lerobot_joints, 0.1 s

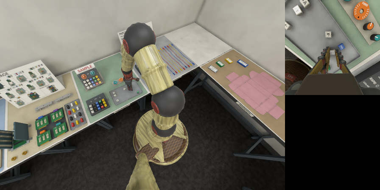R joints 9 12 41 100 -1 26 -51, 501 -74 32, 0 0 -100, 68 -73 0, 19. Torso joints 264. Camera 28 151 885, 35 -28 -89, -62 -79 0
{"j1.pos": 8.9, "j2.pos": 12.3, "j3.pos": 41.1, "j4.pos": 100.3, "j5.pos": -0.5, "j6.pos": 26.1, "j7.pos": -51.3, "grip.pos": 15, "t1.pos": 263.8}

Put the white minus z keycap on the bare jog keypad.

{"j1.pos": 8.1, "j2.pos": 10.4, "j3.pos": 40.1, "j4.pos": 101.3, "j5.pos": -0.5, "j6.pos": 28.0, "j7.pos": -51.5, "grip.pos": 10, "t1.pos": 263.9}
